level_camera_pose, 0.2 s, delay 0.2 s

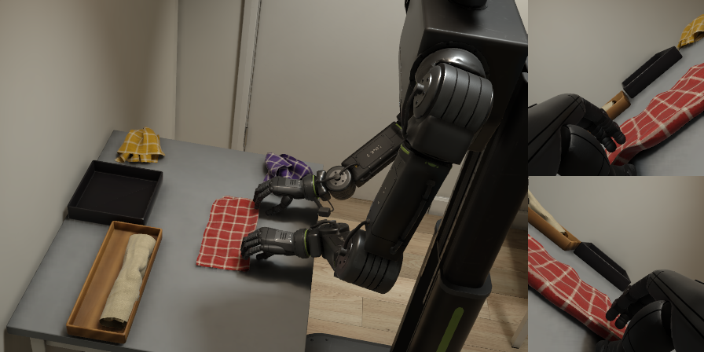R 114 1086 1211, -52 86 0, -85 -51 13, 21, tips 12 22 105, 18 56 106, 3 56 105, -11 57 102, -23 58 92. L 91 1085 1056, -50 86 13, 85 51 -12, 22, tips 13 -22 104, 18 -57 105, 3 -57 105, -11 -57 102, -23 -59 92. Base. Camera 1111, 7 63 77, 99 -11 0
R529772553448586500415449513021t500500500i500500500m500500500r500500500l500500500 L523771514450586513585551488022t500500500i500500500m500500500r500500500l500500500 B500500500

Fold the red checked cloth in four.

R532768552456590497410456505031t500494500i500507500m500507500r500505500l500507500 L526767512457589513588544485031t500504500i500496500m500496500r500496500l500496500
